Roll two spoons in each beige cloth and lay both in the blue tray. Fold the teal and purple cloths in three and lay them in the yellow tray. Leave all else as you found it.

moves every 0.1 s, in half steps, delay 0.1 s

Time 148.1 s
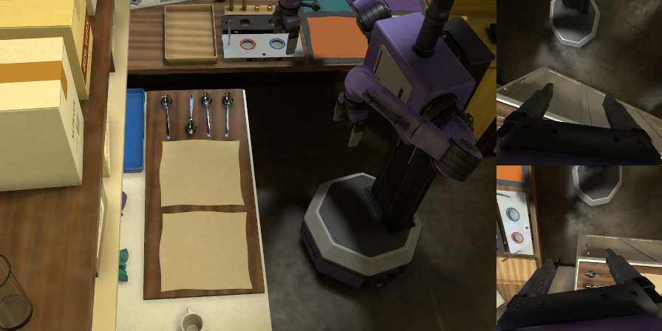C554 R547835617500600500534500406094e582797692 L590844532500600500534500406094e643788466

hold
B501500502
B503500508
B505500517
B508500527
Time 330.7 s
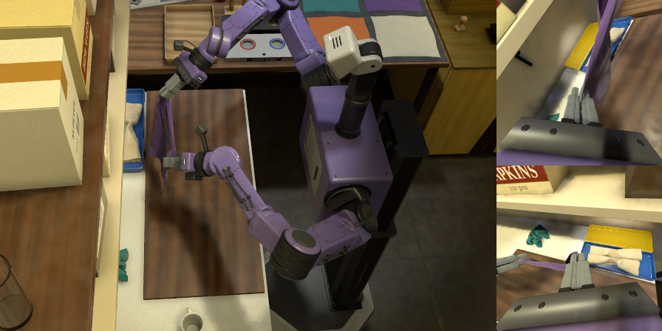C554 R455819539432562460449500586002e541803626 L459835493427557537568565535006e538786400

R501536510 L501470482462512496500
R500534508 L501472484464512498500
R500530508504498498500 L501474484464512498500
R500526506 L501478486464510498500
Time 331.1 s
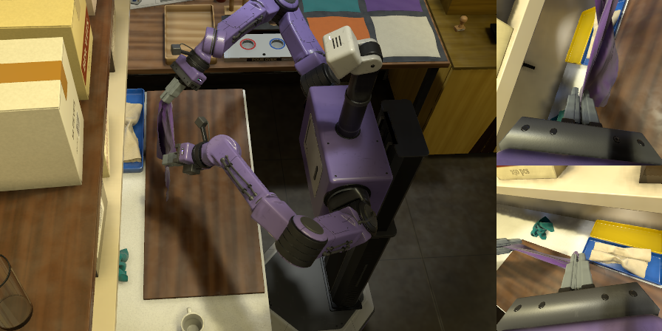C554 R455824539437563455444502582002e542806628 L459831492430565530570569517006e541780404

R500524506 L499480488464510498500
R500520508 L499484490464510498500
R498516508 L499490490474508498500
R498510508 L500492492484504499500
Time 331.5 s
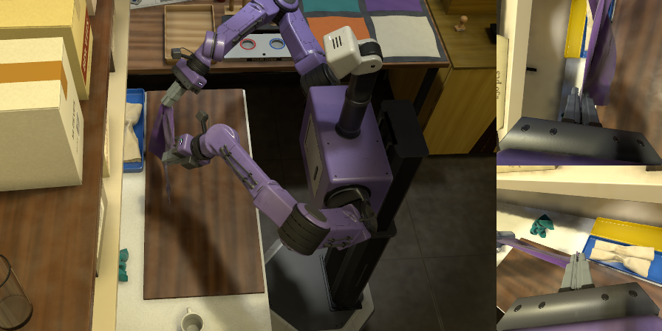C554 R456827539437564455443502582002e542806628 L459828491432570521572570500006e541776410

hold
hold
hold
L500500492
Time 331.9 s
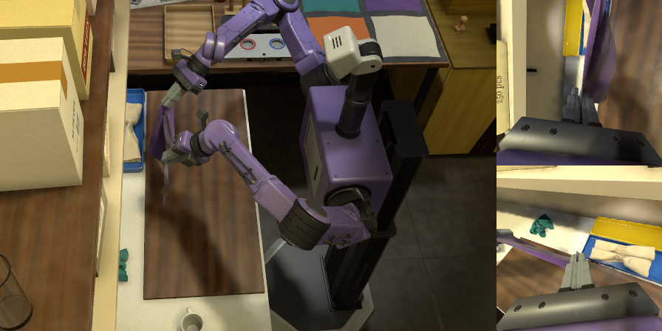C554 R456828539437564455443502582002e542807628 L459828491432571519572570497006e542775411

hold
hold
hold
hold
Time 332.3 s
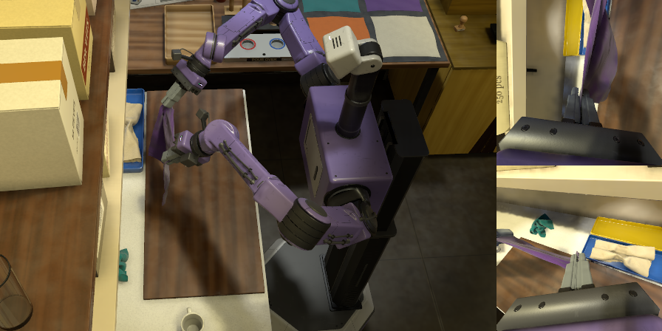C554 R456828539437564455443502582002e542807628 L459828491432571519572570497006e542775411

hold
hold
hold
hold
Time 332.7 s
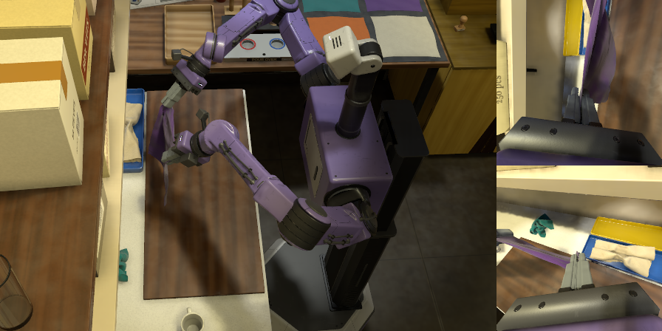C554 R456828539437564455443502582002e542807628 L459828491432571519572570497006e542775411

hold
hold
hold
hold
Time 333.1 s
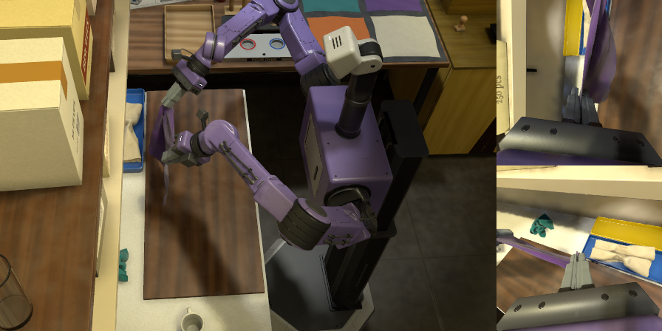C554 R456828539437564455443502582002e542807628 L459828491432571519572570497006e542775411

hold
hold
hold
hold
R498502504 L500498498
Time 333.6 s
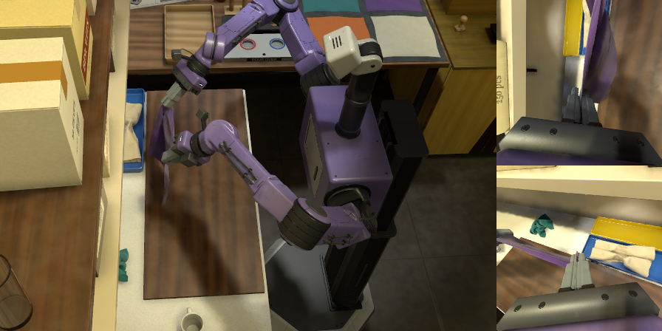C554 R456828539437564455443502582002e542807628 L459828491432571519572570497006e542775411

R498502498 L500498502
R500502494 L498498508
R500500492 L499500510
R500500492
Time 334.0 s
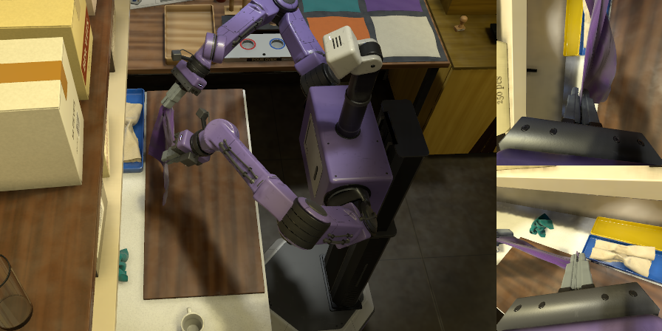C554 R456828538437564456444501583002e541806627 L459828492432571519572570497006e541775412

hold
hold
L500500502
hold
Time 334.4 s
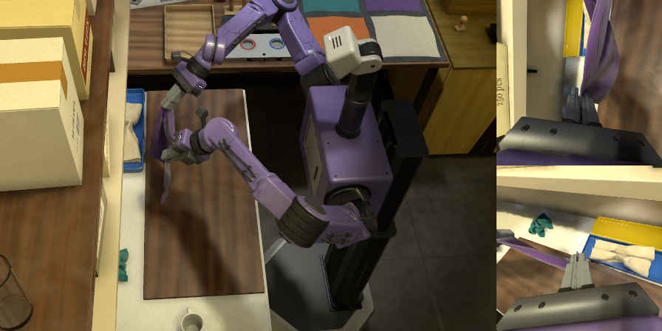C554 R456828537437564457444500583002e541805627 L459828492432571519572570497006e541775412

hold
hold
hold
hold
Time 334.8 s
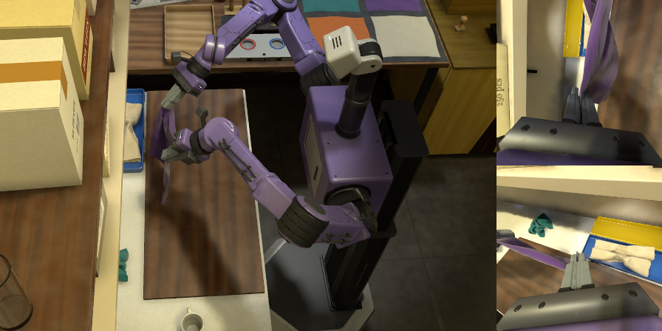C554 R456828537437564457444500583002e541805627 L459828493432571519572570497006e541775412

hold
hold
hold
hold
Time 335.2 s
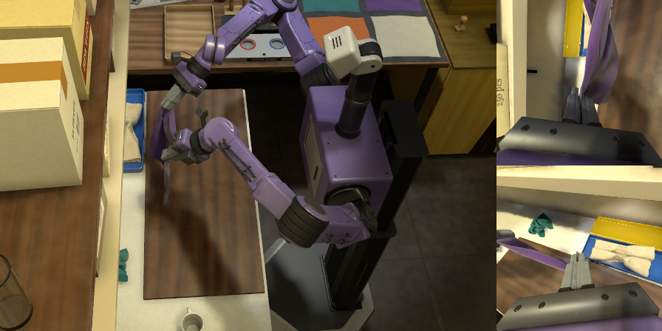C554 R456828537437564457444500583002e541805627 L459828493432571519572570497006e541775412

hold
hold
hold
hold
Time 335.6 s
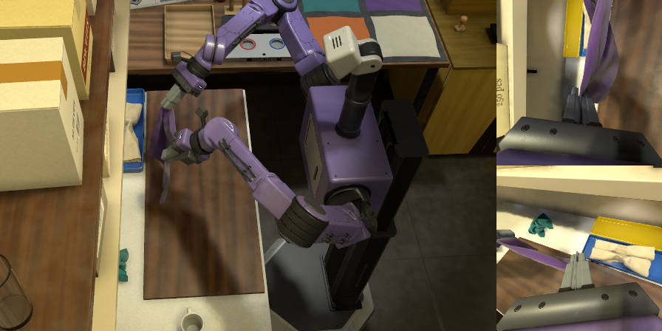C554 R456828537437564457444500583002e541805627 L459828493432571519572570497006e541775412

hold
hold
hold
hold
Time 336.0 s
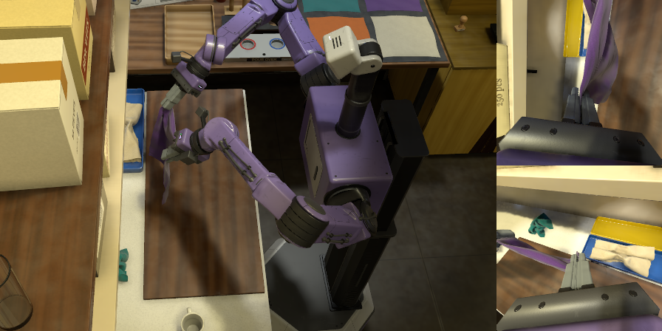C554 R456828537437564457444500583002e541805627 L459828493432571519572570497006e541775412

hold
hold
hold
hold
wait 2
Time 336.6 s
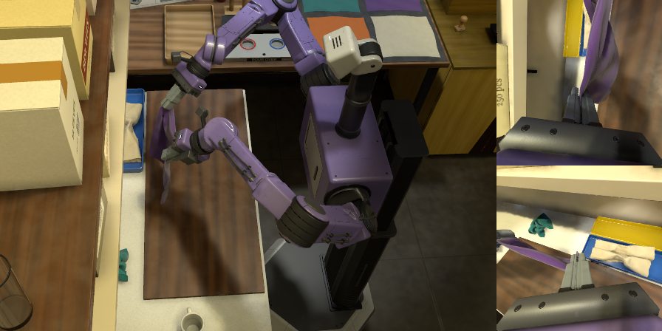C554 R456828537437564457444500583002e541805627 L459828493432571519572570497006e541775412

hold
hold
hold
R490506493 L490506493
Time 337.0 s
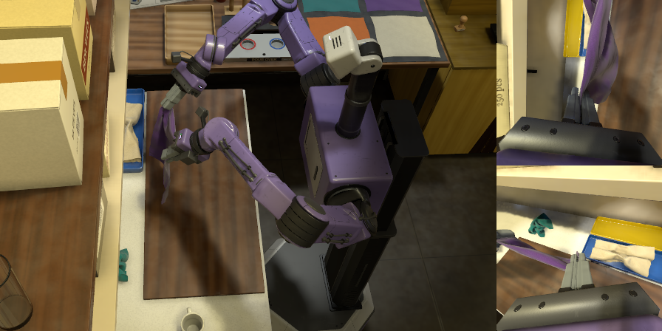C554 R456828537437564457444500583002e541805627 L459828493432571519572570497006e541775412

R479510483 L479512483
R470518474 L468520476
R466522468e465492478 L464524470
R466528466e465494478 L466530470
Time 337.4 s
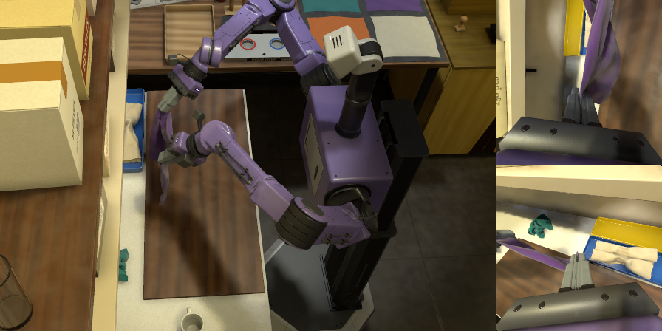C554 R452830534437565457444500583002e537803624 L455830490432571519572570497006e539777411

R470532468 L470534470
R478538471502500498500 L478538473500500496500
R488544471504500496500 L488544473498498492500
R498552474507500492500 L499552476497498488500
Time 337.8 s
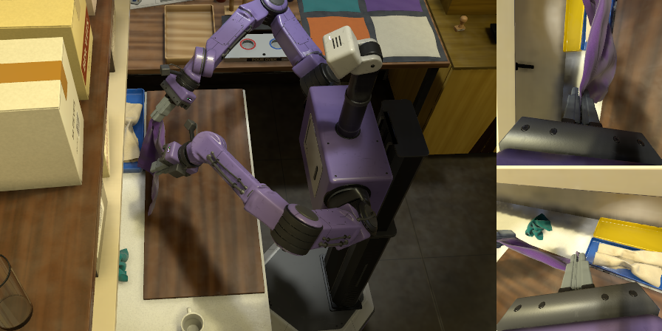C554 R448836529438566458444500583002e532802621 L451836485433572519573568497006e537780409

R508560475507500490500 L508560475495496486500
R517568479509500487500 L517570479495496484500
R525572482509498487500 L523572483495496484500
R529574488509498485500 L529572488495498482500
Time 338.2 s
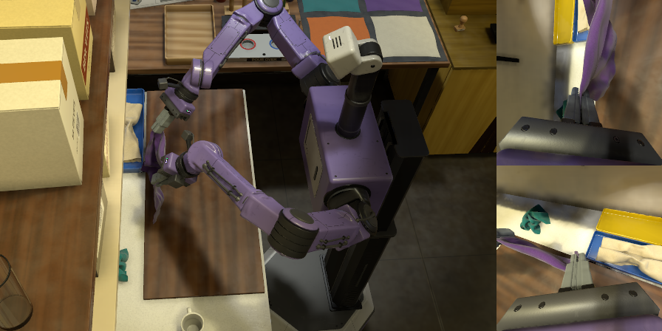C554 R450845526442571461444500583002e528801617 L453846482438577516578563497006e536782408

R534572492509500485500 L536572492495498482500
R542572493509500485500e490508495 L542570495495498482500
R548570495509500485500e490512497 L550568497495496482500
R556566499509500485500 L556566499495496482500
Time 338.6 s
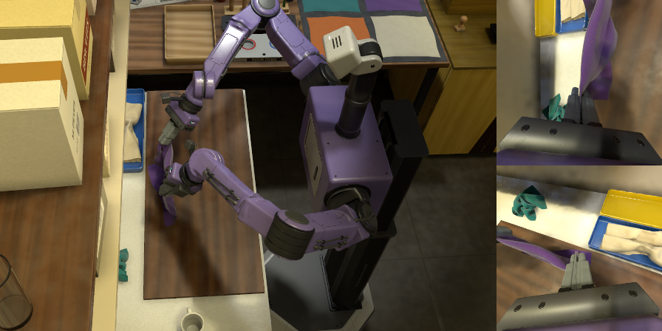C554 R455857525447577464444500583002e526802616 L459857481446583513583555497006e534784409

R562564500509500485500 L562564500495496482500
R566560502509500485500 L564560500495496482500
R566554504509500487500 L566556502495496484500
R566548504509500487500 L566548502495498484500
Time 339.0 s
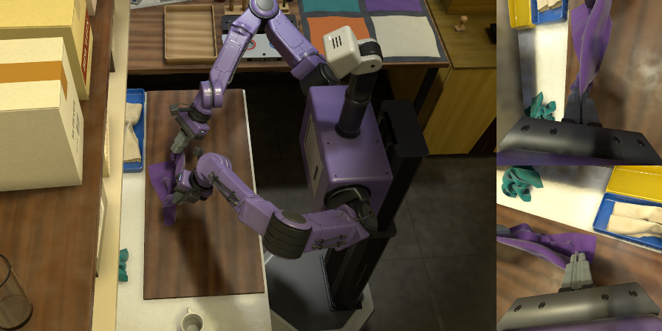C554 R465866525453582468444500583002e526803616 L468866481453588510588547497006e533784409

R566544504509500487500 L566544504495498482500
R566540504509500485500 L566540504495498482500
R564538504511498485500 L564536504495496482500
R562534504511498485500 L562532504495496482500
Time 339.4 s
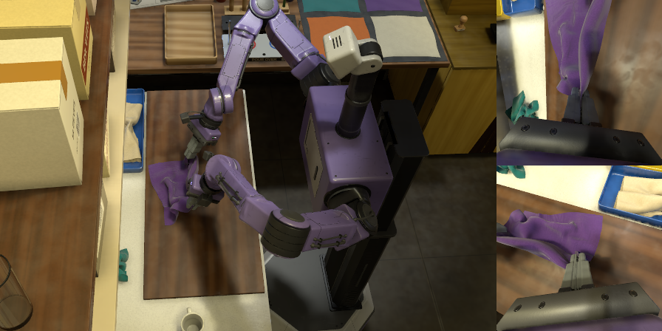C554 R475873526459587472444500583002e526802616 L478873482461592507592539497006e532784410

R562530504511500485500e496500498 L562530504497496482500
R560526504509500485500e498500498 L560526504497496482500
R558522504509500485500 L558524504495498484500
R554520505 L554520505495498486500
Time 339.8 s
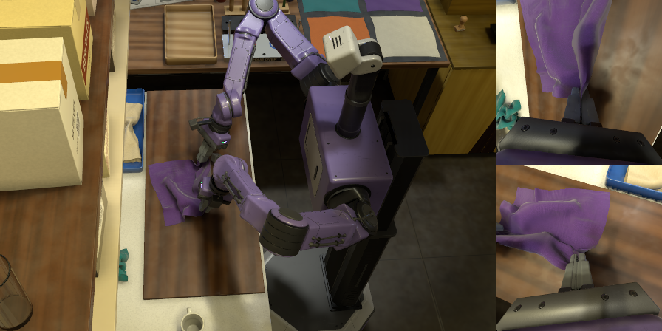C554 R484877526466591477444500583002e526802616 L488877482469595504595531498006e531785411

R552518503505500492500 L552516503497498488500
R548514503 L548514503
R542510503 L542510501
R530508502 L530508500
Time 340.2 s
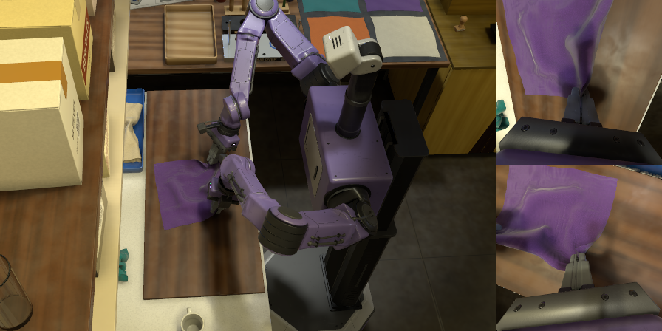C554 R492879527469592479444500583002e527801616 L495880483474597503597526499006e531785412

L516504501
hold
hold
hold
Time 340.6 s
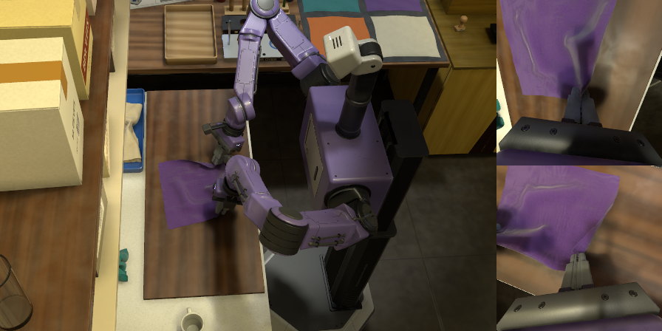C554 R494880527469593479444500583002e527801616 L497880483474597503597526499006e531784412

hold
hold
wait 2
R500502500500500500510 L500502500500500500506
R500506500500500500522 L500506500500500500520
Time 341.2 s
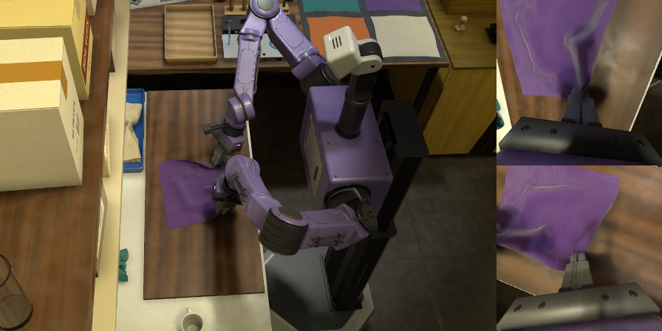C554 R494880527469593479444500583008e527801616 L497880483474597503597526499012e531785412

R500508500 L500508500
R500508500 L500508500
R500506500 L500506500
hold
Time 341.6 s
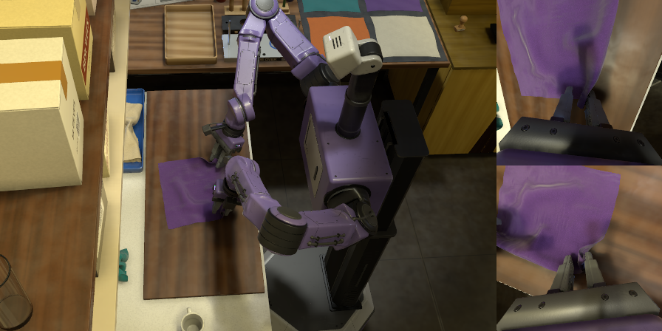C554 R494881527469593479444500583024e526802616 L497881483474597503597526499026e531785412

hold
hold
R500494500500510498500 L500494498
R498486500498520496500 L500488498
R496478500498532492500 L498480498
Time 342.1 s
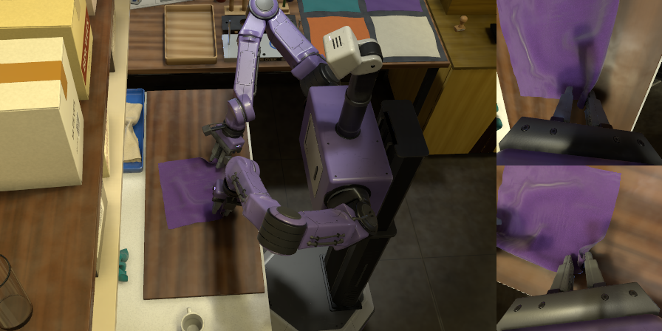C554 R494881527469593479445500584024e526801616 L497881483474597503597526499026e531785412

R494474500496540492500e497478486 L498476498500498498500
R490472501495546490500e495476480 L496472496500496496500
R484470501495548490500 L492470497500494494500
R478472499495548488500 L488468495500494494500
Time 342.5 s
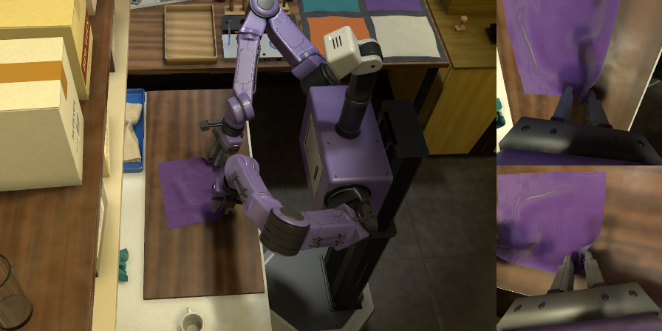C554 R493877527469594484464504593024e526797613 L497878482475597502597525500026e532784411

R472470498495548490500 L482468493500494492500
R468474496495548490500 L475470492500494492500
R462476496495548490500 L471472490500494492500
R456480497495548490500 L465476490500492492500
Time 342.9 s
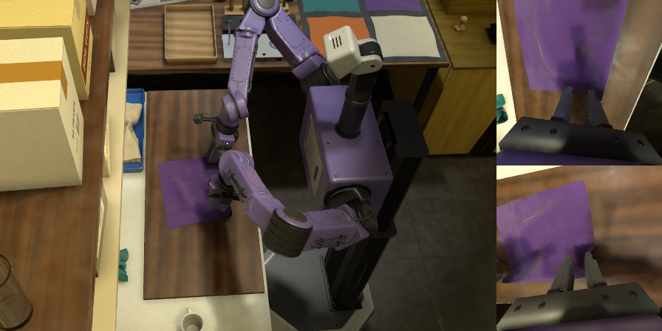C554 R489873527471595489489508599024e525792609 L494873481479598501598521503026e533783410

R452484495495548490500 L461478490500492492500
R450486495495550490500e480484461 L457484489500492492500
R447490493495550490500 L453488489502494494500
R445494493495548490500 L451494487502494494500
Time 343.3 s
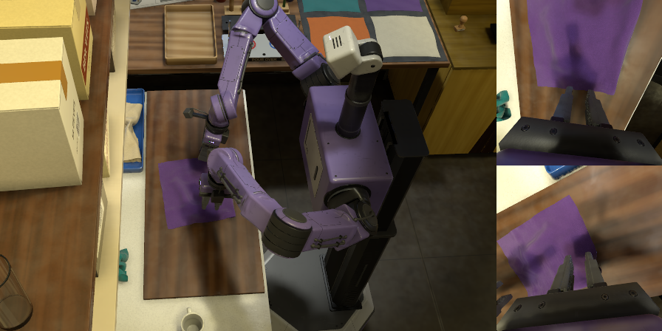C554 R482871526474596494516510598024e522789603 L488870480483599501598517507026e532784410

R443498493495548490500 L449498487502494494500
R443502493495548490500 L449502487500492492500
R443504493495548490500 L449506487500492492500
R445506493495548490500 L449510489500492492500
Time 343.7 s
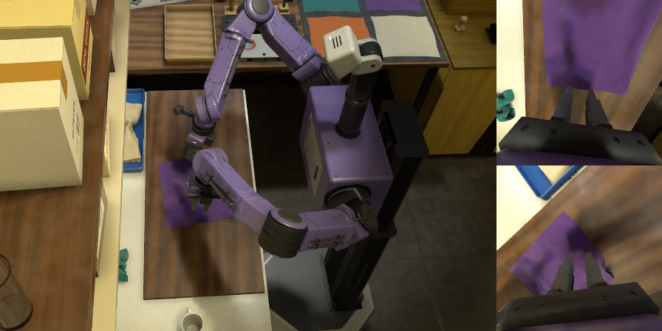C554 R473870525478598498541511590024e518788597 L480869478487599501599513511026e530786412

R445510493495548490500 L451514489500492492500
R447512493495548490500e473510458 L453516489500492494500
R449516493495548490500 L455520491500494494500
R451518493495548490500 L457522491500494494500
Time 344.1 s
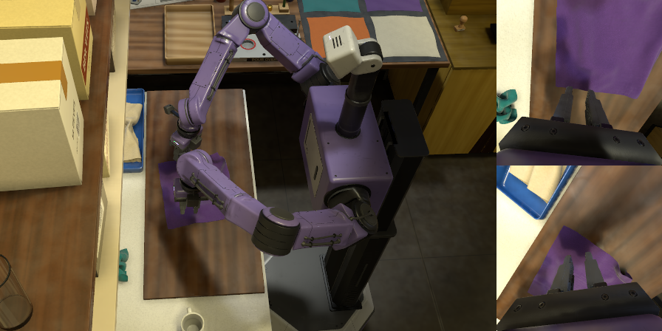C554 R464872524484599501564510577024e514789590 L473871476491600500599508515026e526789414

R456520495495548490500 L461524492502494492500
R460524494495548490500 L466526494502492492500
R464524494495548490500 L470528494502492494500
R470526494495548490500 L476528495500492494500
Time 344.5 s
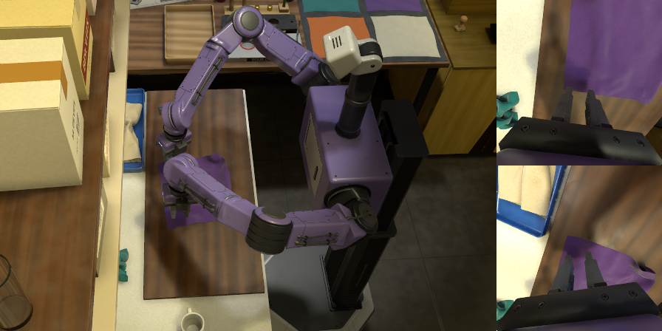C554 R458875523490599502582507557024e511791583 L467875475496600500598504518026e523793417

R474526496495548490500 L480528495500494494500
R480526497495548490500 L484528497500494494500
R486528497495548490500e485520479 L488526497
R490526499496544492500 L490524499e491510511
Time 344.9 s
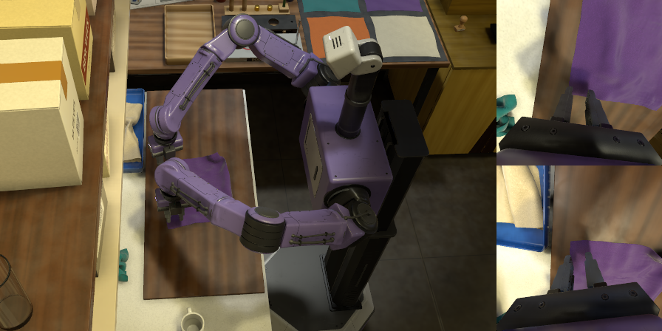C554 R454879523496600501594504535024e508793579 L464879474499600500598501522026e520797419

R494522498498538492500 L494520498
R496514498498526496500 L496514500
R498508500
L500504500500500500500
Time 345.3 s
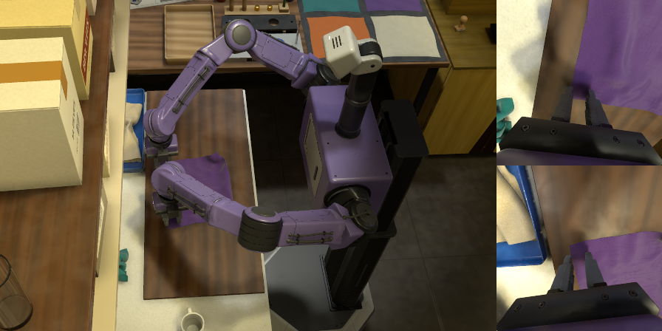C554 R452883522500600500599500516024e507795577 L463883474500600500597500523026e519798420

hold
L500500500
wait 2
R502502500 L500502500
R502506500 L502506500
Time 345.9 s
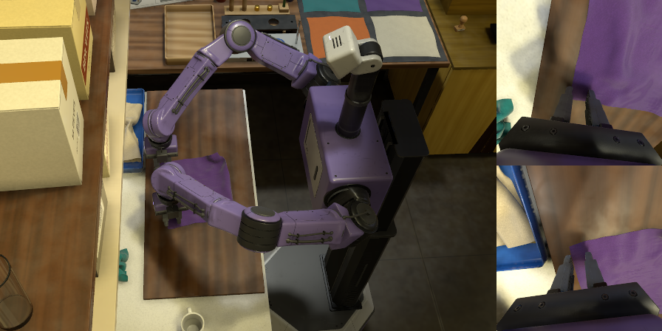C554 R452883522499600500599501514024e507795577 L462883474500600500597500523026e519798420

R502512500 L502512500
R502516500 L502516500
R502516500 L502516500
R502514500500500500497 L502514500500500500496
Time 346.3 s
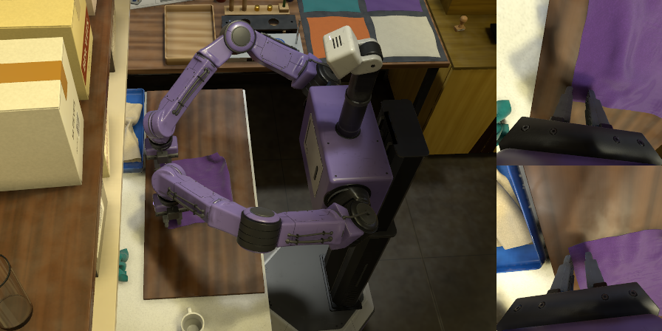C554 R453885522500600500599500514024e507795577 L463885474500600500597500523026e519799420

L504508500
R504506502500500500496 L504504500500500500496
R506506502 L506504502
R506506502500500498496 L504504502500500500496
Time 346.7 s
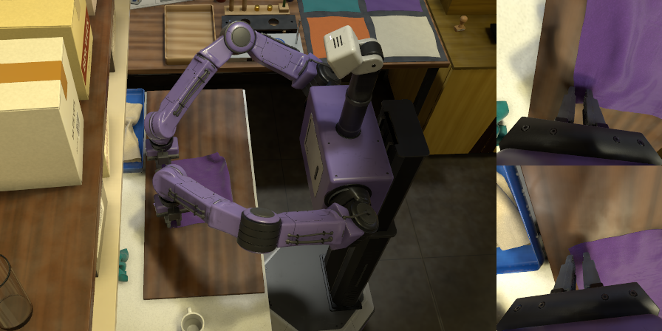C554 R453885522499600500599501514017e507795577 L463885474499600500597501523018e519799420

R506506502 L506504502
R506506502500500498496 L506504502500500500496
R508506502
R508506502500500500497 L506504502500500498497
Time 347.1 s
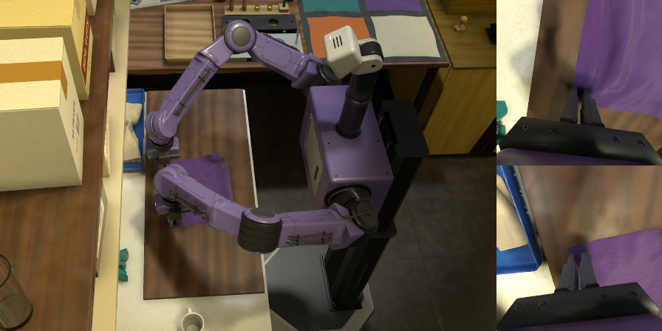C554 R454885523500600500599500514010e507795577 L464885474499600500597501523011e519798419

hold
R506506502 L506504502500500498497
hold
L504504500500500500506
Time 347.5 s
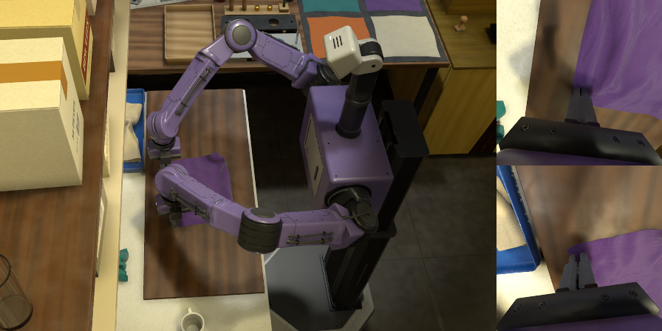C554 R455885523499600500599501514007e507795578 L465885475500600500597500523002e519798419

hold
R502506500500500498497 L500504500500500500497
hold
hold
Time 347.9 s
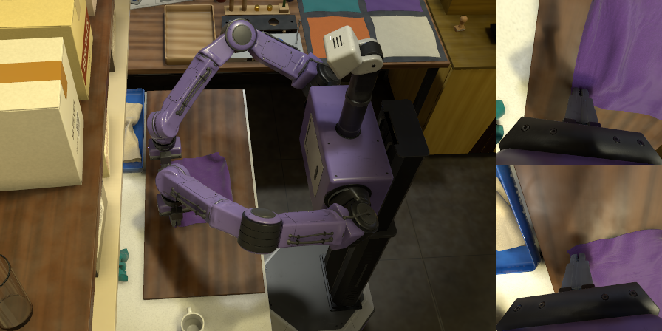C554 R455885523499600500599501514002e507795578 L465885475500600500597500523001e519798419

hold
R502506500500500498497
hold
hold
R500506500500500500505
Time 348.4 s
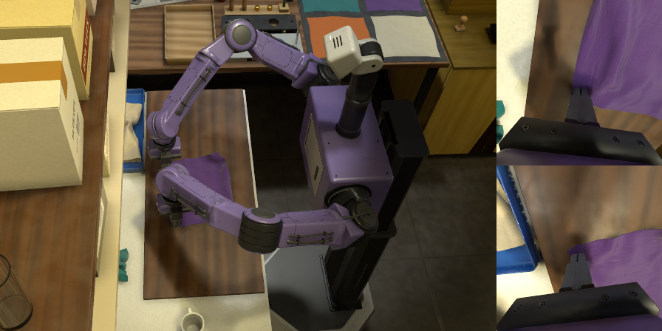C554 R455885523500600500599500514001e507795578 L465885475500600500597500523001e519798419

R502504502 L500502500
R506492502502500498500 L504492500500502498500
R510480503502500496500 L508478502500502496500
R516462505502502494500 L514460505502504496500
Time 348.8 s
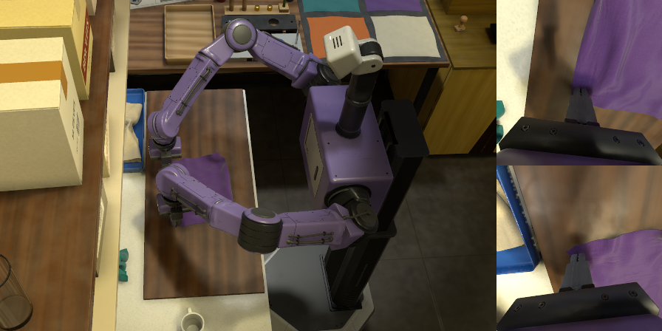C554 R456885523500600500599500514002e508794578 L465885475500600500598500522001e519798419

R521444509 L518446507502504496500
R529432510500502496500e524468525 L525432510502504496500
R535422514500502496500e530464528 L529424512500504494500
R539416518500504494500e536460532 L533416516500504494500
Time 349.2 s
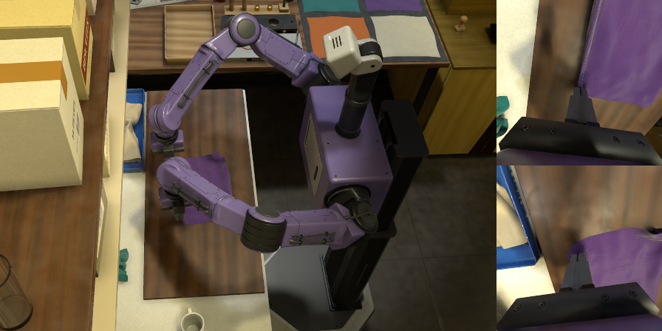C554 R459875524502600500599498513002e511789581 L469875476503600501598497520001e522793418

R546410523502502494500e542456533 L537410522500504494500
R550406527502502494500e546454537 L544404527500504494500
R556402533502502494500e553456541 L550402531500506494500
R562402538502504494500 L554402537
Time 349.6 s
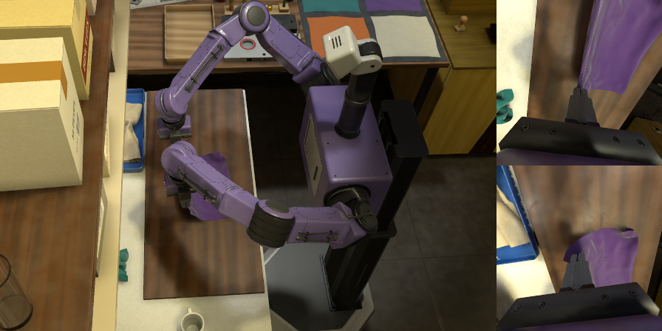C554 R466861528505600500599495512002e518782587 L475861480506600501598494518001e526787419

R567402544502504492500 L557404543502506494500
R571404548 L561404548
R573406554502502492500 L563408552502504494500
R576412557 L568414558500504494500
